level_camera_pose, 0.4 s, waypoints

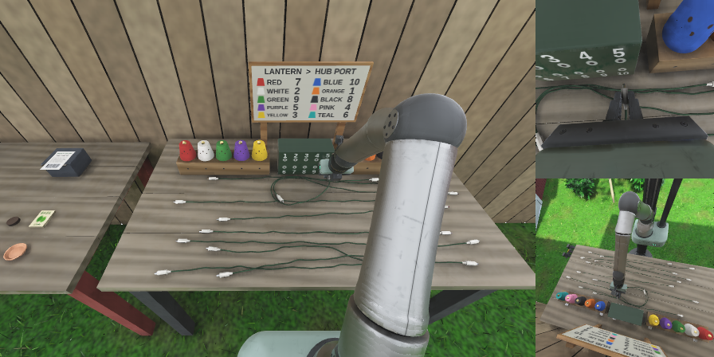R 239 648 651, 0 87 50, 100 -1 1, 11. Base. Head 0 46. Camera 704, 0 72 70, 100 0 0
R560662413500587550600499501011 B500500500 E500500

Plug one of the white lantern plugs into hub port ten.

R559662416500587549600500500000
